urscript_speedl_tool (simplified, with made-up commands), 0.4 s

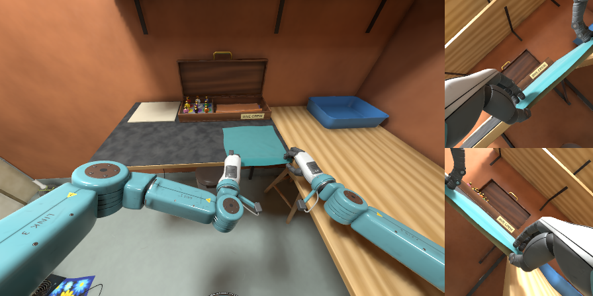R 252 427 379, -14 71 69, -14 -71 69, 16, tips 16 34 122, 21 64 124, 4 67 124. L 42 426 365, 5 71 70, -6 71 -71, 23, tips 16 -27 125, 21 -64 126, 4 -66 126. Base. Head -3 43. Camera 426, 0 68 73, 100 0 0

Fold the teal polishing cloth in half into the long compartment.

right: speedl(in_tool([0.000, 0.012, -0.001, 0.00, 0.00, 0.00]), a=5)
right: rq_move(218)
right: set_thumb([-0.002, -0.002, 0.005])
right: set_index([0.000, -0.001, 0.003])
right: set_middle([0.000, -0.011, 0.003])
left: speedl(in_tool([0.000, -0.011, 0.000, 0.00, 0.00, 0.00]), a=5)
left: rq_move(255)
left: set_thumb([-0.002, -0.014, 0.000])
left: set_index([0.000, 0.017, 0.000])
left: set_middle([0.000, 0.018, 0.000])
set_base([0.000, 0.000, 0.000])
set_head([0.00, 0.00])
